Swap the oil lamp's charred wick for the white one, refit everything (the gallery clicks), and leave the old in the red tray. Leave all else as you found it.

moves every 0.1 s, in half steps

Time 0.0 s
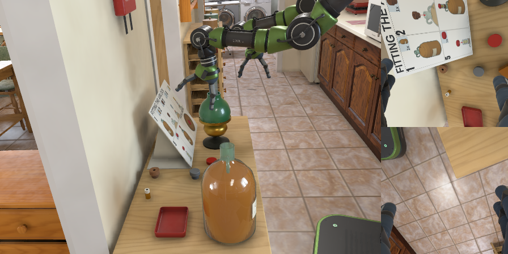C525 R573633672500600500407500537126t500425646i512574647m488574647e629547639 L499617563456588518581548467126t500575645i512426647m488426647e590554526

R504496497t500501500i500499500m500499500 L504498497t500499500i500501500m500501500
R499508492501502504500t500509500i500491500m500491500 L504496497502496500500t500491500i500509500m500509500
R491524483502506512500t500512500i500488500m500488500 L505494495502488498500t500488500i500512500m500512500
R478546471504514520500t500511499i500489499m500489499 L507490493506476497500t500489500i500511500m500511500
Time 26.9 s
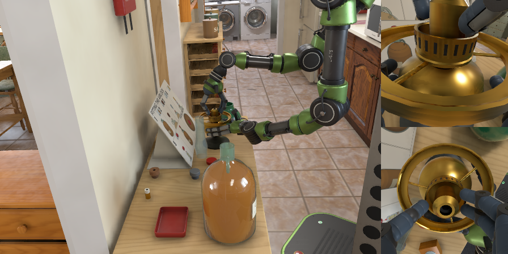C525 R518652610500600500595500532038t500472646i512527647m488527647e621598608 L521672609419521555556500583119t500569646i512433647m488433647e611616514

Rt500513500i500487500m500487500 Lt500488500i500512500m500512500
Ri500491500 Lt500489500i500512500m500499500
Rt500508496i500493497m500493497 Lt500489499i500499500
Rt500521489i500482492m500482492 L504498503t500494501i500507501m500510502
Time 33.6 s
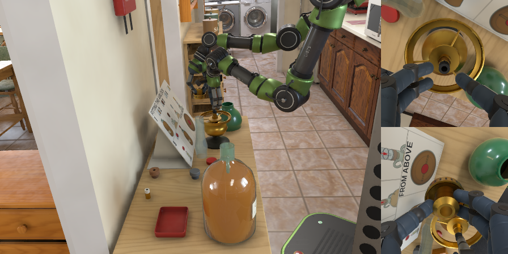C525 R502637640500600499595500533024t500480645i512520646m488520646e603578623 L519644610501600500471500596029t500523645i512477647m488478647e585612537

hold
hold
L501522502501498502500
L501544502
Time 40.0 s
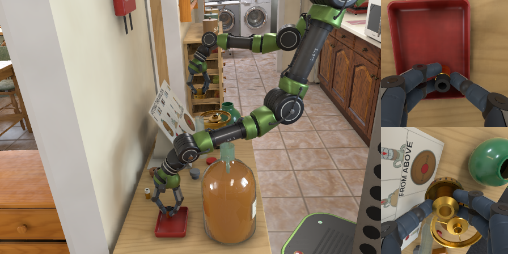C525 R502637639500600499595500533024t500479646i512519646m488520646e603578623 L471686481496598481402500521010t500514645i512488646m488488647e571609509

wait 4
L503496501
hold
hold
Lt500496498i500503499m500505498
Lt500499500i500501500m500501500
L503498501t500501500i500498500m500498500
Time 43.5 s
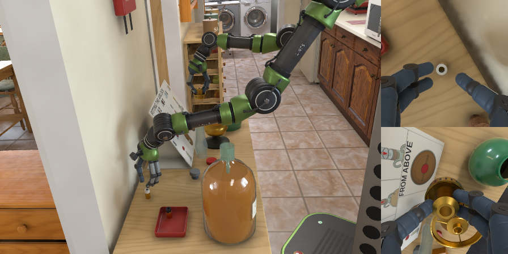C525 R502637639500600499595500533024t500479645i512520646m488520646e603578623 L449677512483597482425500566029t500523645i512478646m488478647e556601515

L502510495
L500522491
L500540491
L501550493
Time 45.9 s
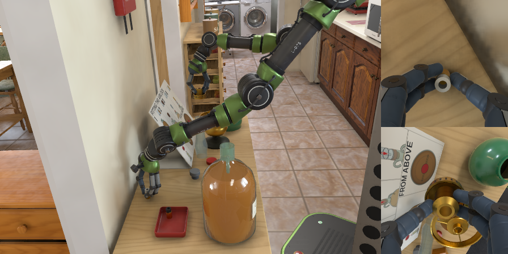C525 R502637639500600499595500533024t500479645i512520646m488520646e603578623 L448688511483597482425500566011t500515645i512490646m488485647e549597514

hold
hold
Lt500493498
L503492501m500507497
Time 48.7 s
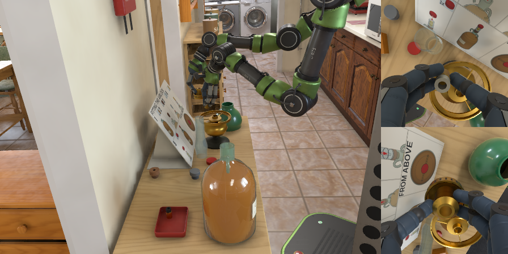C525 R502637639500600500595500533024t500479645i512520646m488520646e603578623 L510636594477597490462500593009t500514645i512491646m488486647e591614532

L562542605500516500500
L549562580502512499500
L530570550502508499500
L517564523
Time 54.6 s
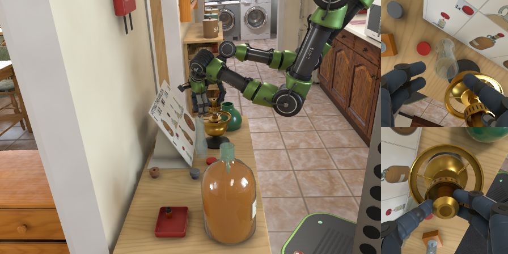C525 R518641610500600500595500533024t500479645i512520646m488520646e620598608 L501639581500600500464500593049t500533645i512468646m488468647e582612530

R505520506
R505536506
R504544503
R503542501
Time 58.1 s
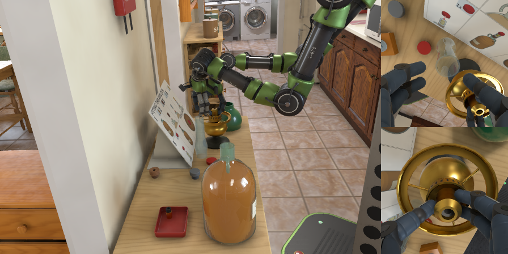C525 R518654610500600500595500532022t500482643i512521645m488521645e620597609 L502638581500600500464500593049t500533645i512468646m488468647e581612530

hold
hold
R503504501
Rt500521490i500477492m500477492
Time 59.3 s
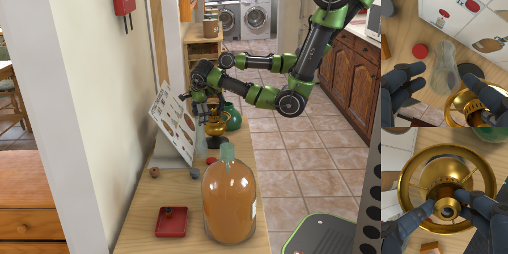C525 R517653610500600500595500532023t500481645i512521647m488522647e620598609 L501650582500600500464500593049t500533645i512468646m488468647e584613529

Rt500512496
Ri500488497m500488497
Rt500511496 Lt500497500i500503500m500503500
Lt500489500i500511500m500512500
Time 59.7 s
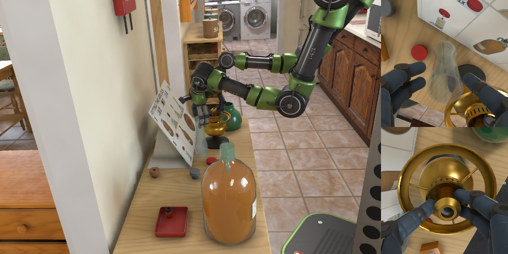C525 R517653610500600500595500532024t500481645i512522647m488522647e621598609 L501652581500600500464500593048t500533645i512468646m488468647e584613529

L503498501t500489500i500511500m500512500
Lt500489500i500511500m500512500
Lt500499499i500501499m500501499
Lt500494497i500503498m500503498
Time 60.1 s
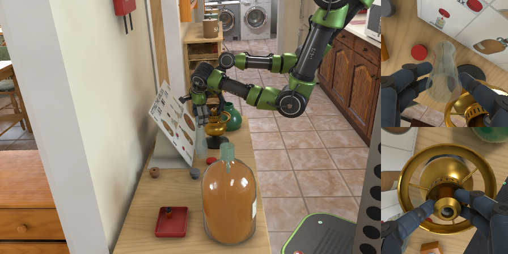C525 R517653610500600500595500532024t500481645i512521647m488522647e620598609 L501652581500600500464500593033t500526646i512475647m488476647e584613529

Lt500488496i500507498m500507497
Lt500488496i500508498m500508497
Lt500488497i500510498m500510498
Lm500510497
hold
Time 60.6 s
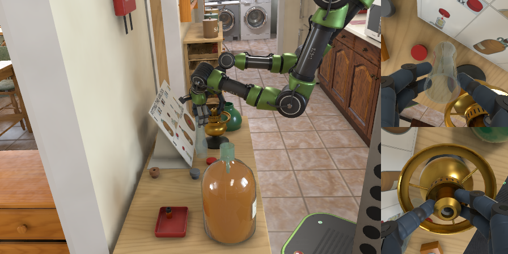C525 R517653610500600500595500532024t500481645i512521647m488522647e620598609 L501652581500600500464500593031t500524645i512475646m488476646e584613529

hold
Rt500506498i500493498m500493498
Rt500501500i500499500m500499500
Rt500499500i500501500m500501500
Rt500497500i500503500m500502500
Rt500496500i500503500m500503500
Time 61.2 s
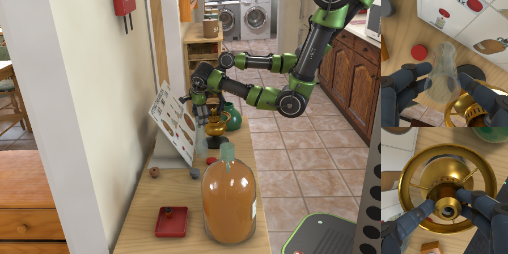C525 R517653610500600500595500532028t500479645i512524647m488525647e620598609 L501652581500600500464500593031t500524645i512476646m488477646e584613529

Rt500492500i500506499m500506499
Rt500489500i500507499m500507499
Rt500489501i500507500
Rt500496500i500506500
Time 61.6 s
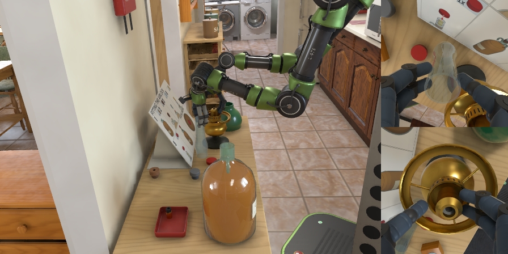C525 R517653610499600500595501532043t500468645i512528646m488529646e620598609 L501652581500600500464500593031t500524645i512476646m488477646e584613529

Ri500506500m500504500
Rt500501500 L504490500
Ri500504501m500503501 L503476501
Ri500502501 L503450501
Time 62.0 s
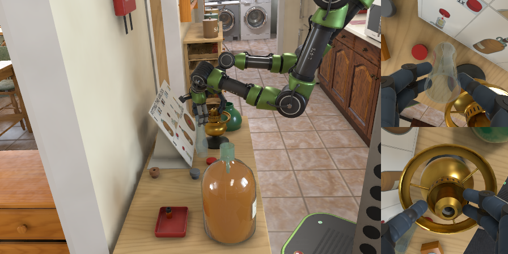C525 R517653610500600500595500532046t500469645i512532646m488531646e620598609 L501650581500600500464500593031t500524645i512476646m488477646e584613529

Ri500501501 L501418502
R503490501t500491500i500511500m500512500 L503390501
R503470501t500486500i500518500m500519500 L503372501
R505450504i500515500 L504366500
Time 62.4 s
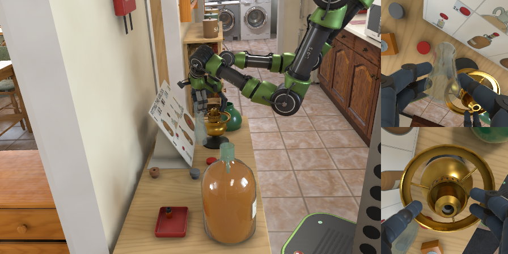C525 R517651610500600500595500532068t500459645i512544647m488544647e620598609 L501632582500600500464499593031t500524645i512476646m488477646e580612531

R507436514501498502500t500494500i500504500m500505500 L505362504
R517444536502496504500i500497500m500497500 L515370515
R528466567505494506500 L530384536
R540492594506492508500 L549406563499504498500
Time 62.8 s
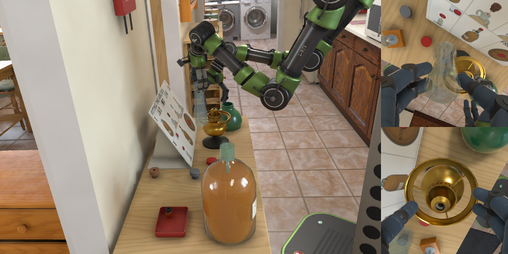C525 R519643617497600502594502534072t500456645i512544647m488544647e622599610 L503612585500600500464499593031t500524645i512476646m488477646e572608536

R549512614505494506500 L563430586499506498500
R553524623 L569446602500508500500
R556532624 L566454608500506500500
R556540620498504496500 L555460600500506500500
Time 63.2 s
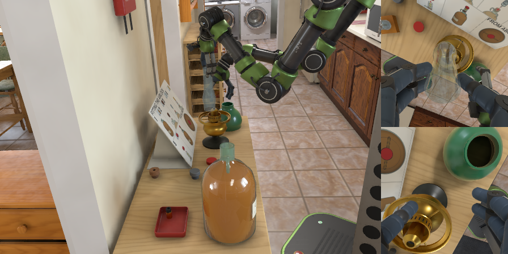C525 R528647637495600503593503536071t500456645i512544647m488544647e629602617 L514602601500600500468500595031t500524645i512476646m488477646e571605544

R555546613495506496500 L541476582500506500500
R550546600494508492500 L528496558
R541538578495508494500 L517518532
R527524551497506495500 L509528513
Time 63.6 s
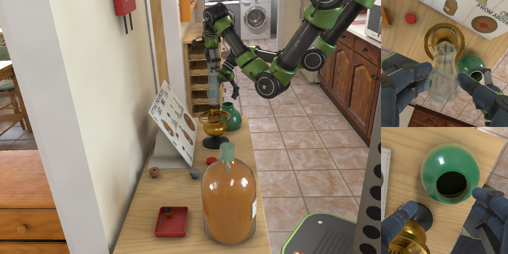C525 R536654654499600500595501532071t500456645i512544647m488544647e632603623 L518602611500600500470500595031t500524645i512476646m488477646e571603551

R516512526
hold
R503500501 L501502497
hold
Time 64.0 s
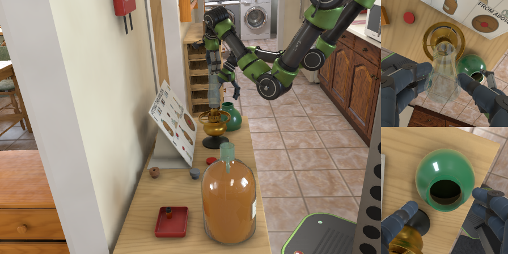C525 R537656656500600500595500531071t500456645i512544647m488544647e632603625 L518604611500600500470500595031t500524645i512476646m488477646e573604550

hold
hold
Li500511497
L504498498
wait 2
R503516496 L501512493
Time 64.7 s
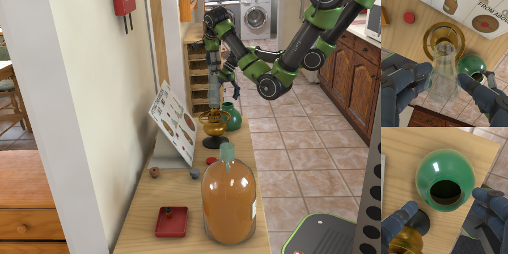C525 R537656656500600500595500531071t500456645i512544647m488544647e632603625 L518605611500600500470500595031t500524645i512476646m488477646e573604549

R504534495 L499528489
R504548495 L499544489
R503544496t500504500i500496500m500496500 L499550494
R501530497t500512500i500488500m500488500 L501548497
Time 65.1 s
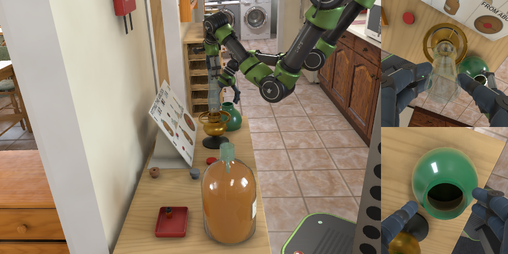C525 R537662655500600500595500531070t500456645i512543647m488543647e632603624 L518611610500600500470500595031t500524645i512476646m488477646e575606547

R502514499t500512500i500488500m500488500 L502540499
Rt500511500i500488500m500488500 L502534499
Rt500502499i500498499m500499499 L502528499
R502500499t500507499i500495499m500496499 L502518499
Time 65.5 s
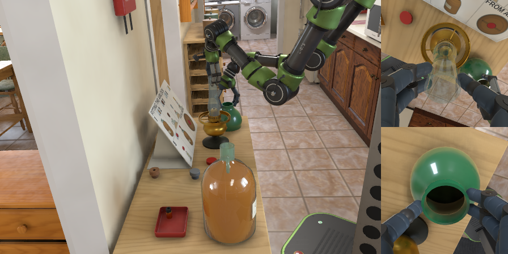C525 R537664655500600500595500531055t500464646i512536647m488536647e632603624 L518617610500600500470500595031t500524645i512476646m488477646e578608544

Rt500512497i500491498m500492498
L502502499
Rt500514497i500488498m500489498
hold
hold
hold
L502498499
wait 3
R502482499 Lt500493498i500506498m500505499
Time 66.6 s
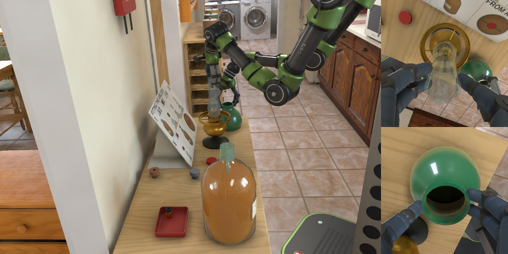C525 R537664655500600500595500531054t500465645i512536646m488535646e632603624 L518618610500600500470500595031t500524645i512476646m488477646e578608544

R502460499 Lt500499500i500501500m500501500
R499422498 Lt500501500i500499500m500499500
R498392496 Lt500502500i500498500m500498500
R494366488 Lt500503500i500496500m500496500
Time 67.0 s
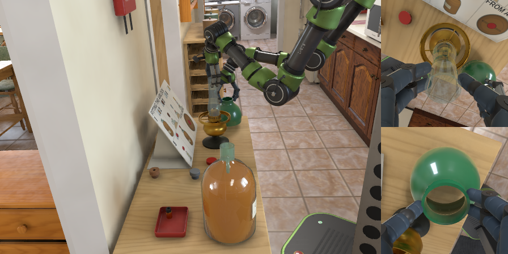C525 R537654655500600500595500531054t500465645i512536646m488535646e632603624 L518618610500600500470500595035t500526645i512474646m488475646e578608544

R488358481 L504496498t500506500i500494500m500493500
R483354475 L502482499t500507500i500494500
R479356473 L501462497t500505500
R480356470 L498440496498500501500m500498500
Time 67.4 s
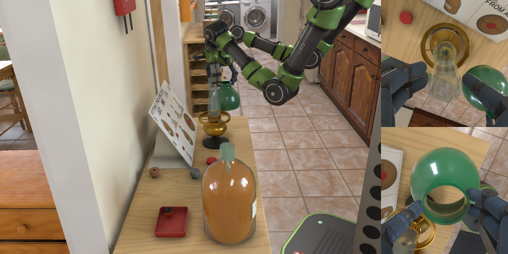C525 R534631652500600500595500531054t500465645i512536646m488535646e628600625 L518616610500600500470500595047t500533645i512468646m488469647e577608545

R477356469 L491426496497502504500
R480356470 L470430486493504508500
R478358471 L442446476490504512500
R480358470 L415474463
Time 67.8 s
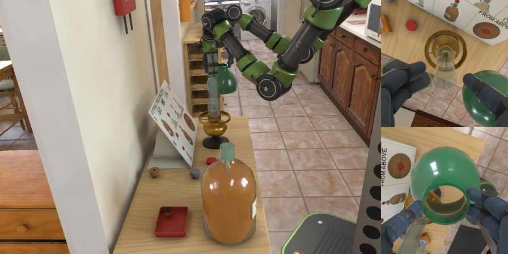C525 R530608647500600500595500531054t500465645i512536646m488535646e618593626 L513605608496600497472502596049t500533645i512468646m488468647e571604549

R478358466 L397496455496500502500
R475362457 L393512450504500495500
R474370441 L395518451507498492500
R472392417 L417518458507498492500
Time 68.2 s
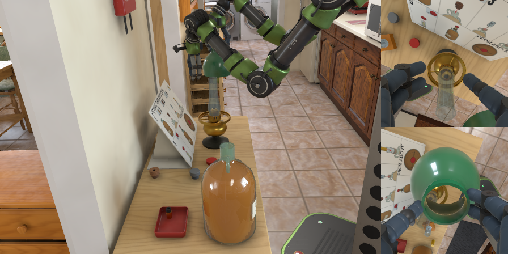C525 R525585640500600500595500531054t500465645i512536646m488535646e607583625 L496606601497600497472502596049t500533645i512468646m488468647e562600547

R472418395500498500500 L439512469506498495500
R472454377 L468506483
R475488371 L487502493
R479530387
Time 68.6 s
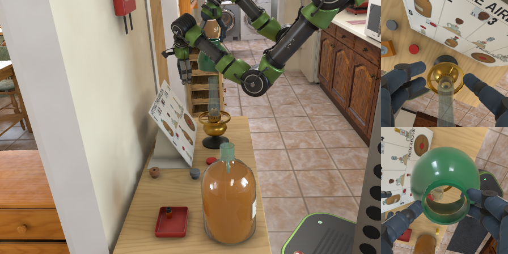C525 R521575624500600500595500532054t500465645i512536646m488535646e601577616 L487608597500600499471501596049t500533645i512468646m488468647e557598545

R486566413 L503498501
R495598451
R500614478
R503604494
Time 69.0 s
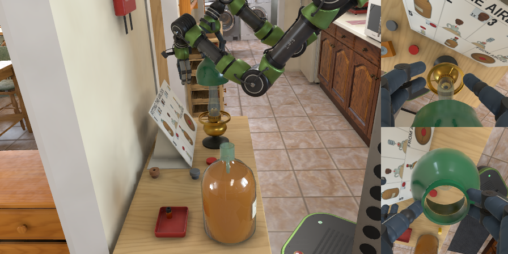C525 R518589610500600500595500532054t500465645i512536646m488535646e605583610 L487608597500600500471500596049t500533645i512468646m488468647e557598545

R504580500
R504544500
hold
hold
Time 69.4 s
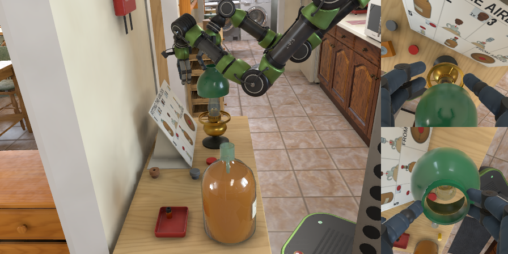C525 R518600610500600500595500532054t500465645i512536646m488535646e609588609 L487608597500600500471500596049t500533645i512468646m488468647e557598545

hold
hold
hold
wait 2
R505496502 L505496502
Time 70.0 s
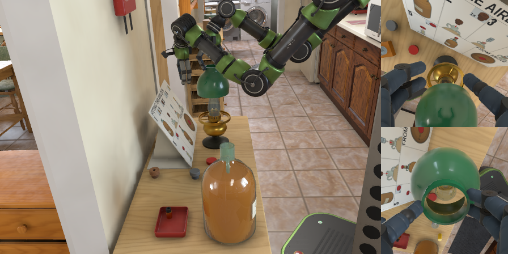C525 R518600610500600500595500532054t500465645i512536646m488535646e609588609 L487608597500600500471500596049t500533645i512468646m488468647e557598545

hold
hold
hold
R503516501
R503540501
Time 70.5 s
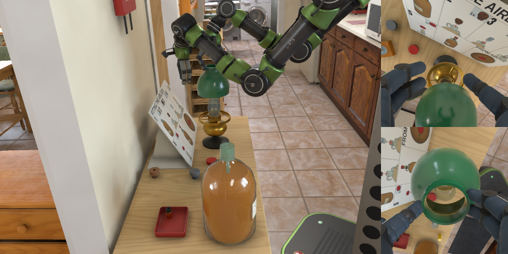C525 R518601610500600500595500532054t500465645i512536646m488535646e610588609 L487608597500600500471500596049t500533645i512468646m488468647e557598545

R504570500
R504588500
R504600500
R504602500
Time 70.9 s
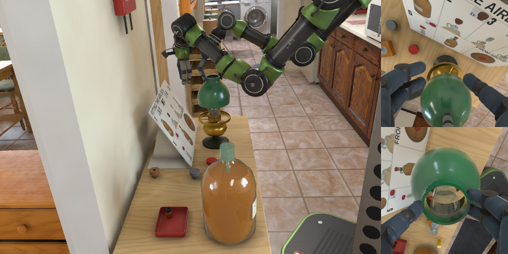C525 R518615610500600500595500532054t500465645i512536646m488535646e614593609 L487608597500600500471500596049t500533645i512468646m488468647e557598545

R503588501
R503570501
R503548501
R504530500
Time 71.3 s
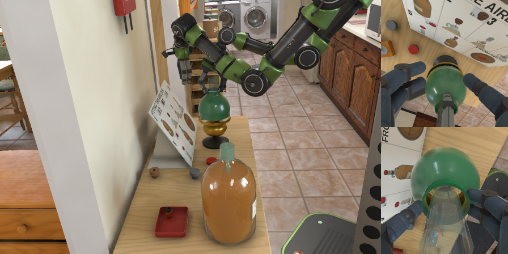C525 R518628610500600500595500532054t500465645i512536646m488535646e618596609 L487608597500600500471500596049t500533645i512468646m488468647e557598545

R504518500
R504514500
hold
hold
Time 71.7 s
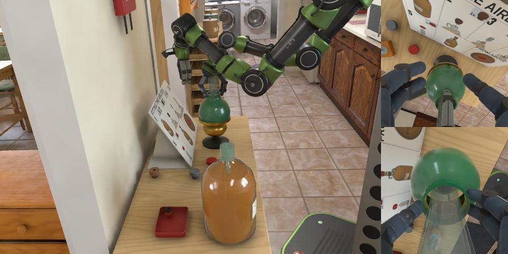C525 R518631610500600500595500532054t500465645i512536646m488535646e619597609 L487608597500600500471500596049t500533645i512468646m488468647e557598545

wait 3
R503500501t500507499i500494499m500495499
Rt500500501i500499500m500499500
Rt500498500i500501500m500501500
Rt500497500i500503500m500503500
Rt500497499i500504500m500504500
Rt500493500i500507500m500507500
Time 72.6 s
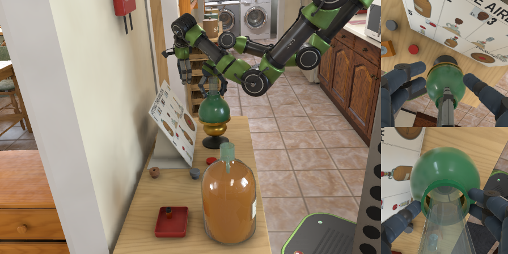C525 R518632610500600500595500532061t500461645i512540647m488539646e619596609 L487608597500600500471500596049t500533645i512468646m488468647e557598545

Ri500505500m500505500
hold
hold
hold
R504486498t500492500i500508500m500508500
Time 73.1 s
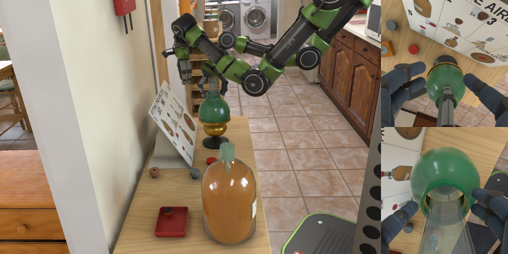C525 R518632610500600500595500532071t500456645i512544647m488543646e619597609 L487608597500600500471500596049t500533645i512468646m488468647e557598545

R504464498t500485500i500515500m500515500
R502432499i500513500
R503400501
R505380502
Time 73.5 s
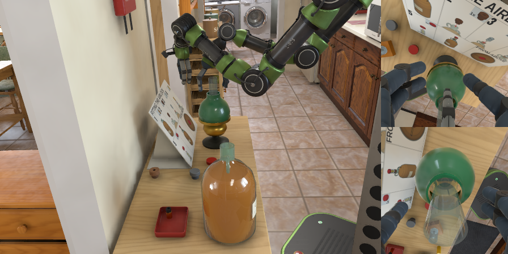C525 R518620610500600500595500532099t500442645i512557647m488557646e617595609 L487608597500600500471500596049t500533645i512468646m488468647e557598545

R509374504497500499500
R530392509491500500500
R558422517482500500500
R593452526478498500500
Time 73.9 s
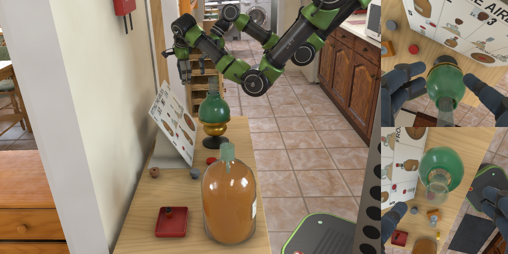C525 R523604612499600494595503532100t500441645i512558647m488557646e614592611 L487608597500600500471500596049t500533645i512468646m488468647e557598545

R618476535480500501500
R631492540493498499500
R635504538508498498500
R620510532519498497500
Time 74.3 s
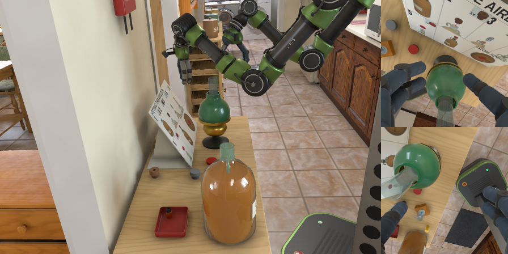C525 R544602618499600491594504533100t500441645i512558647m488557646e625601614 L488608597500600500471500596049t500533645i512468646m488468647e557598545

R596510524520500496500
R565508516514500497500
hold
R515502503504500498500
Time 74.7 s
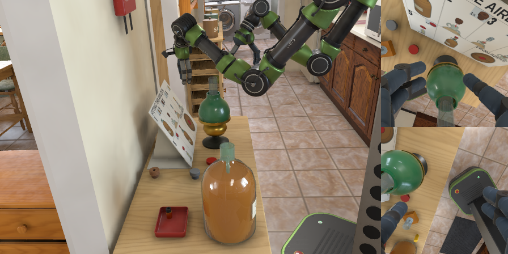C525 R554603621500600499594501533100t500441645i512558647m488557646e633605613 L487608597500600500471500596049t500533645i512468646m488468647e557598545

hold
hold
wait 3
R503500501
R500500500
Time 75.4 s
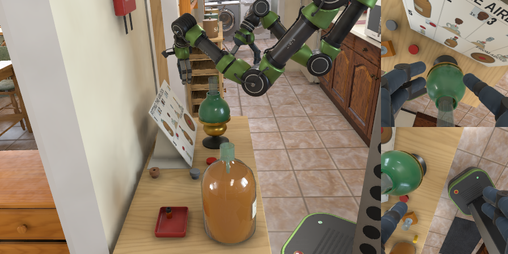C525 R554604621500600500594500533100t500441645i512558647m488557646e633606613 L487608597500600500471500596049t500533645i512468646m488468647e557598545

hold
R502500499
hold
hold
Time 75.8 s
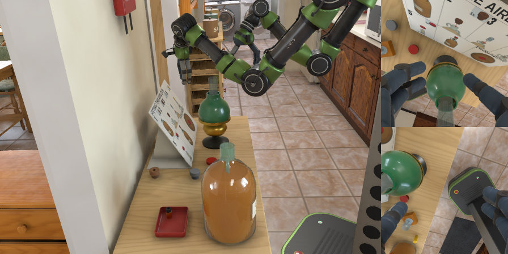C525 R554604621500600500594500533100t500441645i512558647m488557646e633606613 L487608597500600500471500596049t500533645i512468646m488468647e557598545

hold
hold
hold
hold
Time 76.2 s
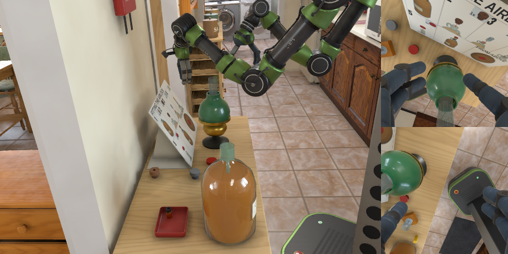C525 R554604621500600500594500533100t500441645i512558647m488557646e634606613 L487608597500600500471500596049t500533645i512468646m488468647e557598545

hold
hold
hold
hold
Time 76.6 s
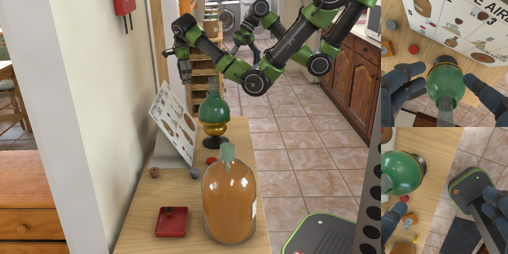C525 R554604621500600500594500533100t500441645i512558647m488557646e634606613 L487608597500600500471500596049t500533645i512468646m488468647e557598545

done
